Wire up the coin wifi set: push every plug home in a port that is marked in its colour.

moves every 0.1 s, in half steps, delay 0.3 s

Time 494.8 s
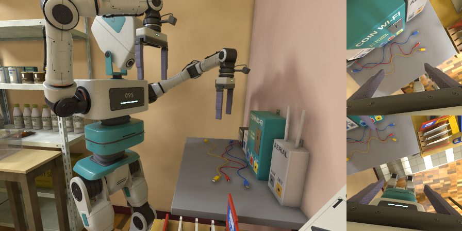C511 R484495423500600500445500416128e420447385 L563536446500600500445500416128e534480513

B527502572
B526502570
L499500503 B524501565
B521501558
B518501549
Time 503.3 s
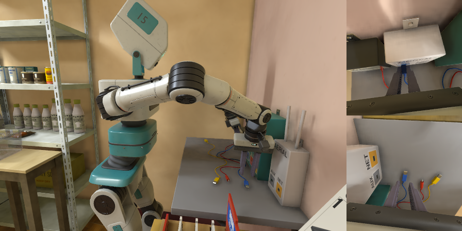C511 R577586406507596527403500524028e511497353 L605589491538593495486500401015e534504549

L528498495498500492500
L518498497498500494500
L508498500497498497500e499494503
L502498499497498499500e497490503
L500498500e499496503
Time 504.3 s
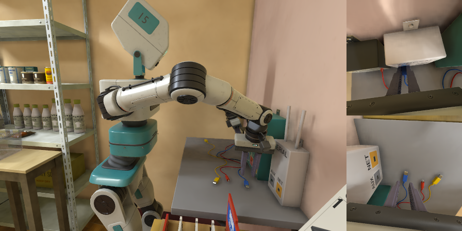C511 R577587406507596527403500524028e511496353 L606589491537593495486500401015e534504549

hold
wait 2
R500504500 L499498498
R499522498500502500500 L490484501
R497542497498502501500 L478466503
R495550497496502501500 L463444503501504502500
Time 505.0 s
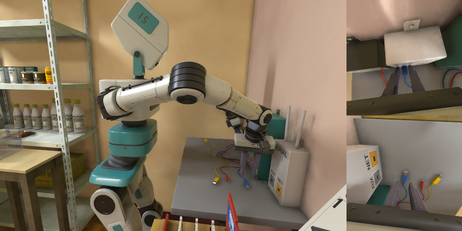C511 R577587406507596527403500524028e511496353 L606589491537593495486500401027e534504549

R496548499490498501493e514526510 L449428499501512504500
R484532503468488506500e528506542 L435420493502526508500
R475512506447480510500e544488581 L427418487504538511500
R468502506435474512500e546486601 L422418485504544513500
R471496503433474508500e539492603 L421420481504546513500
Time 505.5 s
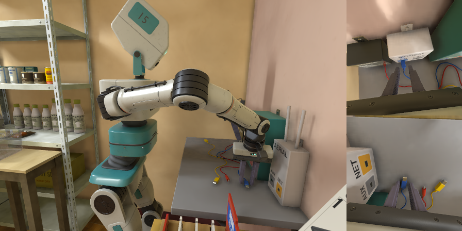C511 R576598405505598520403500523028e515501358 L597575491536593493479501402028e528496556

R475494500447480504500e527494586 L424424480506544513500
R483496499465486501500e517506555 L431430482508542512500
R492498500482492502500 L448446487507532510500
L467466489504520507500
R500500500500500500500 L484484495501510504500
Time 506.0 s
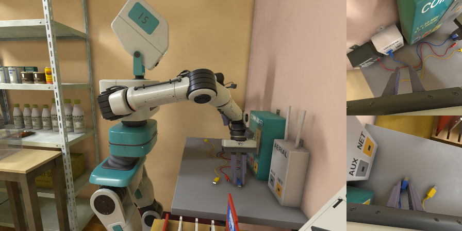C511 R569598406499595470400500504021e523499379 L578554487523596486446500416028e523490560

hold
hold
hold
R499504498
R499506496500500500490
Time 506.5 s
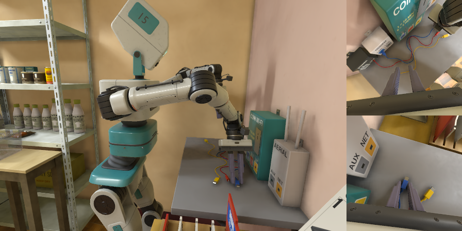C511 R568597406500593462400500500021e524500382 L570546484515598486432500427028e522487559

R499506496498500501490
R499506496498500501490
hold
R499506498500500500492
R499506498500500500492
R499506498500500500492
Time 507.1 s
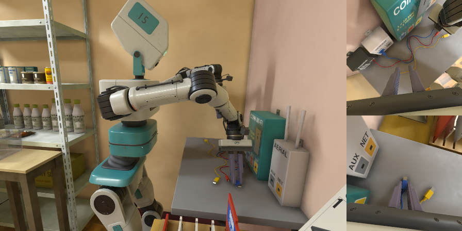C511 R568597406500592462400500500015e524500382 L570546484515598486432500427028e522487559

hold
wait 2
R499484498
R501462502500496500500
R505438522500482500500
R509432543501466502500
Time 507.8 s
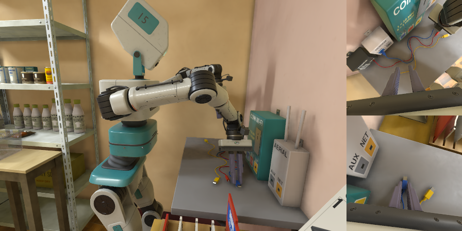C511 R568597406500592462400500500015e524500382 L570546484515598486432500427028e522487559

R515450567501448502500
R519474582500434500500
R520490590500428500500
R520496592502426499500
R518502591502426499500e503498529
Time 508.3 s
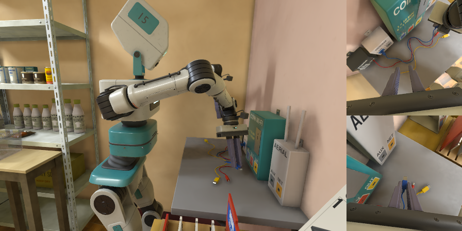C511 R570583417511593464405500469015e522492384 L570546484515598486432500427028e522487559

R520506590500426500500
R522510592500426500500
R523516587503430501500
R535520566503444501500
R550520545502460499500
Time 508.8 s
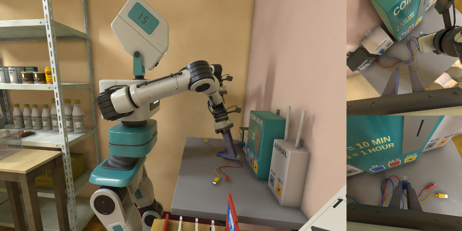C511 R576583442532593480449499414015e523492393 L570546484515598486432500427028e522487559

R550516520502476499500
R541512504
R522506497499498498500
R508502498
hold
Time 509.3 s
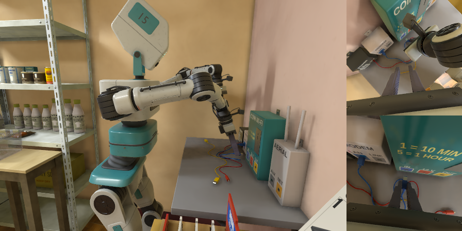C511 R587588455536593495486500401015e525500398 L570546484515598486432500427028e522487559

R500500500
hold
hold
hold
R510500497500502500500
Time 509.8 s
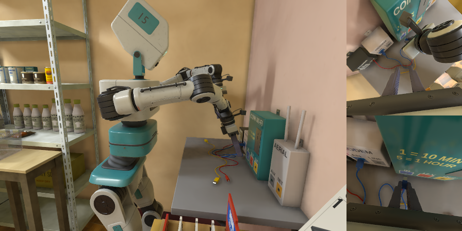C511 R589588455537593495486500401015e526502399 L570546484515598486432500427028e522487559

R520500496
R526500496
R529500497501500496500
R530500495500500494500
R534498494500500494500
R540498494500500492500
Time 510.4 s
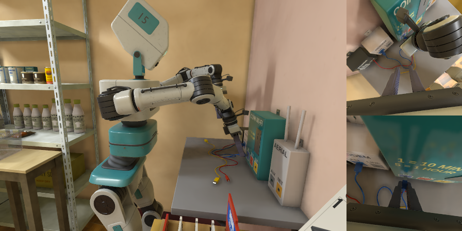C511 R592588455537593494486500401015e526503400 L570546484515598486432500427028e522487559

R542498493499500490500
R542498493
R536498493
R525498494502500493500
R518498497501500496500
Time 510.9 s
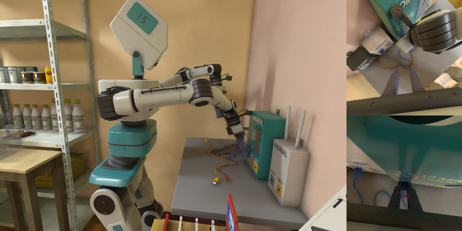C511 R596589454537593494485499401016e526505402 L569546484516598486432500427028e522487559

R508498498501500497500
R502498499502500499500
R500498500
hold
hold
